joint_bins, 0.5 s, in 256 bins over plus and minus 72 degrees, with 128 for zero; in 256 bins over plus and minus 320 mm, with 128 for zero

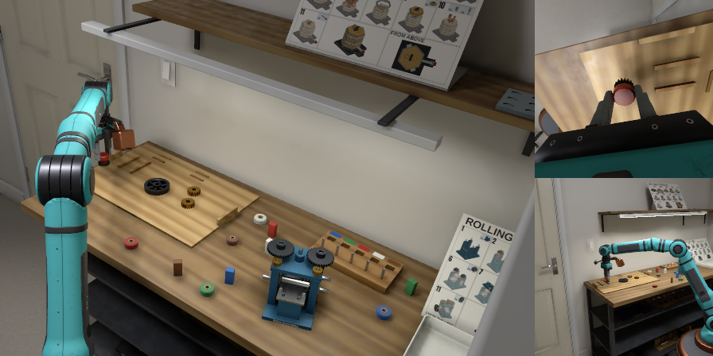R joints -48 23 74 0 83 131, 607 618 102, 0 0 -100, 99 12 0, 37. Base. Camera -253 -735 1014, 68 51 -53, 64 -76 9

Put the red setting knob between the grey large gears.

142 111 146 128 127 112 62 128 128 128
